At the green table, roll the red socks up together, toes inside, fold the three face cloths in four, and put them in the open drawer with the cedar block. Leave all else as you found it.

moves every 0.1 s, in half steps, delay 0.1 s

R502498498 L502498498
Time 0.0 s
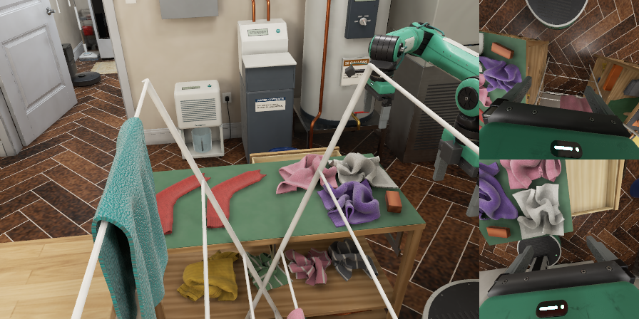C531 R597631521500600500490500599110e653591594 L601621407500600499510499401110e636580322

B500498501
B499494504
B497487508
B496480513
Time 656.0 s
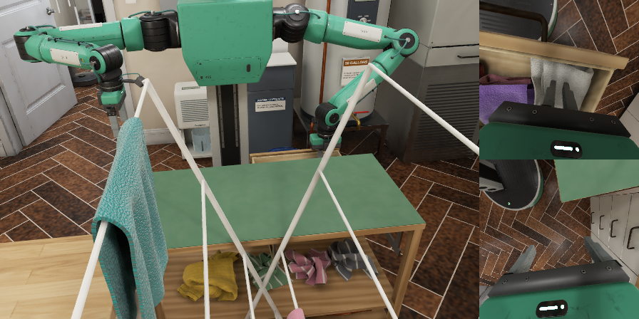C531 R400631519501600500508500400100e324578573 L573703570501600500600499509017e642597606

L502472498500500500507
L503472496500500502500
L503472495500500502512
L503472495499500504500
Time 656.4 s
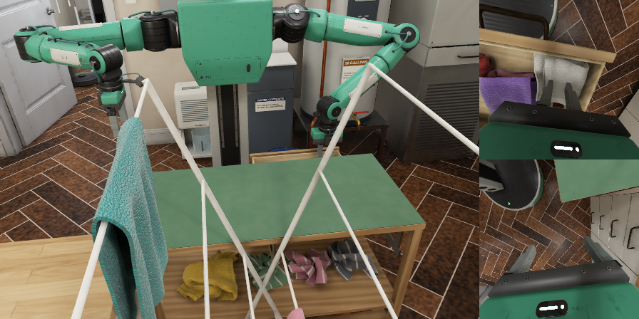C531 R400631519501600500508500400100e324578573 L573697569500600500600500509036e643594609

L502472492499500504516
L502472490499500504500
L504472489501500504518
L507472487501500506500
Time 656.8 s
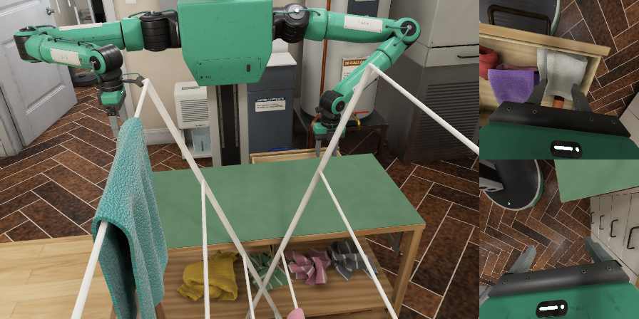C531 R400631519501600500508500400100e324578573 L574691567496600500600504509070e644590611

L505474487499500506500
L502484492
hold
L500498502
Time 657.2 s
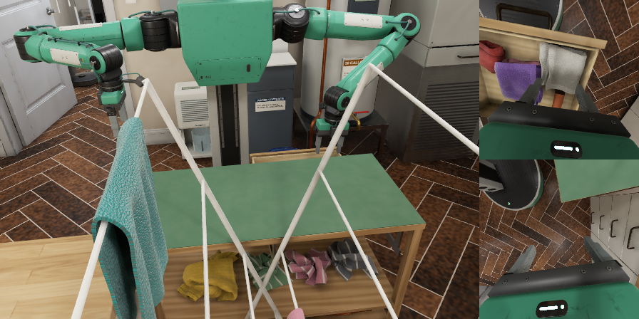C531 R400631519501600500508500400100e324578573 L575687565494600500599506509070e644588613

hold
L500496502500500502508
L504480501499500504500
L506460499498498508508
L509452498500498508500
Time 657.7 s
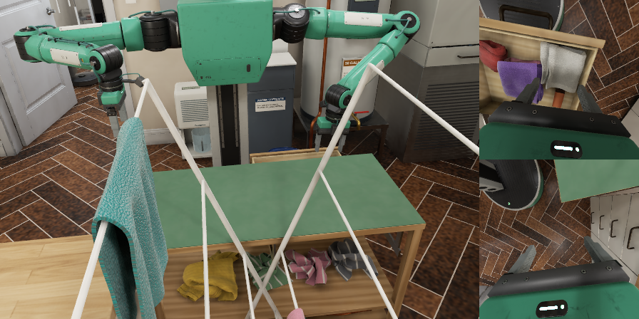C531 R400631519501600500508500400100e324578573 L575683565491600499599509509086e644584617

L511452496500498508507
L513454495498498508500
L516454493498498510505
L516454493500498510500
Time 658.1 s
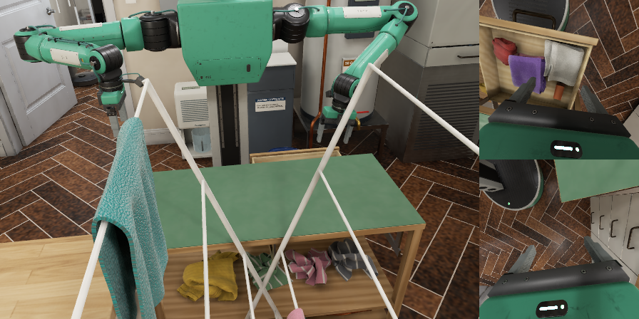C531 R400631519501600500508500400100e324578573 L578673563484599499598516511098e644577625

L516452491500498508500
L516454491499498506500
L518454490499498506500
L520456490501498506500e495490525
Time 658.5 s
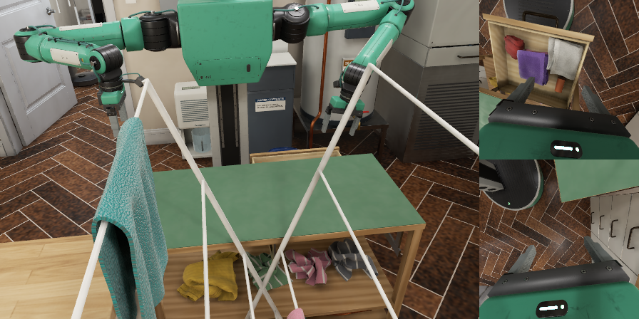C531 R400631519501600500508500400100e324578573 L582663561479598498597521512098e643573633

L521456488501498506500e495494524
L523456486501500506500e497496524
L526456485499498506500
L526456481499498506500
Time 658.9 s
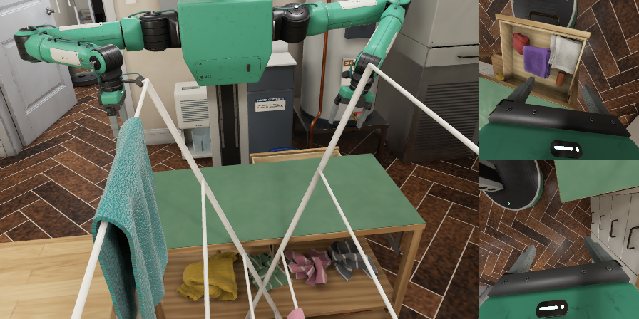C531 R400631519501600500508500400100e324577573 L587653558474597498596526513098e641571638

L529456479501498506500
L531458478501498506500
L531458478499498506500
L533458478499498504500
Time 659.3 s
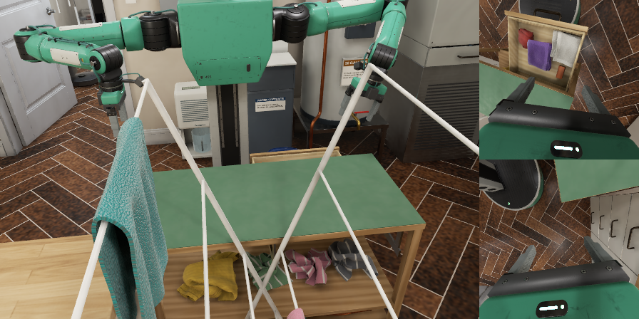C531 R400631519501600500508500400100e324577573 L594644552469595497594531515098e641571640

L535458477501498504500
L536458473501498504500
L534460474499498504500
L522476484500498502500
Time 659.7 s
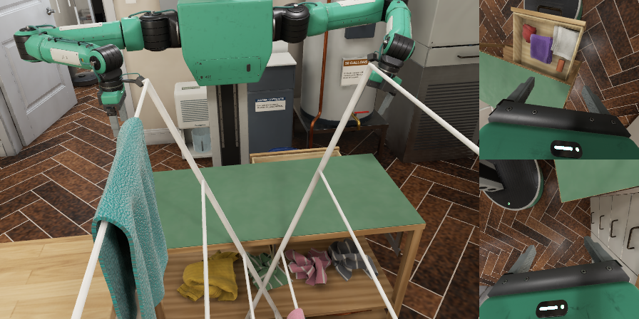C531 R400631519501600500508500400100e324577573 L602635547466594497593534516098e641572638

L507492497
hold
hold
hold
hold
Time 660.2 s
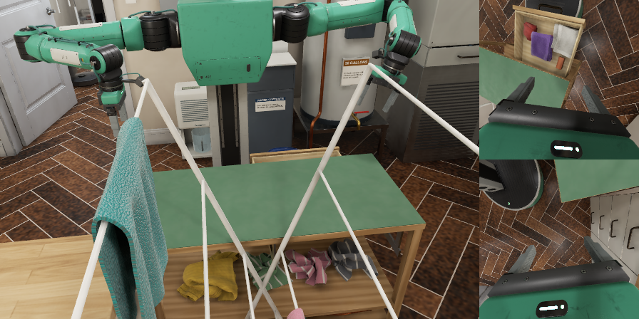C531 R400631519501600500508500400100e324577573 L603634546466594497593534517098e641572638

hold
L498500502
hold
hold
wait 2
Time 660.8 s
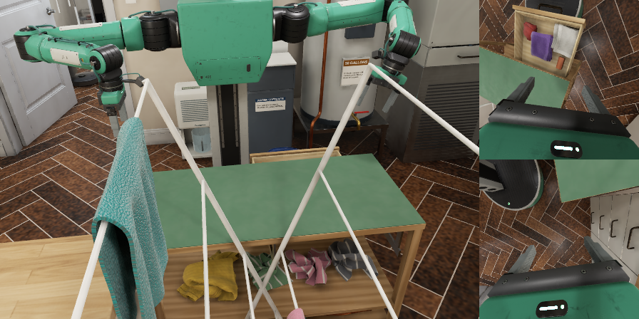C531 R400631519501600500508500400100e324577573 L603634546466594497593534517098e641572638

hold
hold
hold
hold
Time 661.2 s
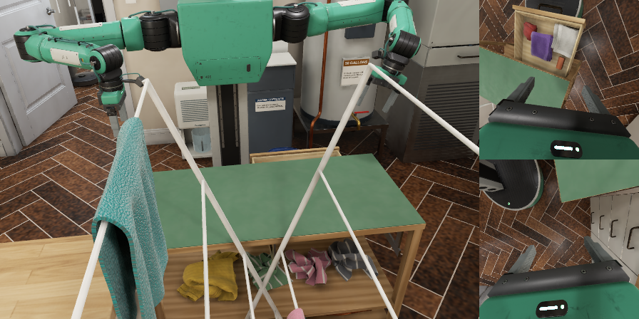C531 R400631519501600500508500400100e324577573 L603634546466594497593534517098e641572638

done
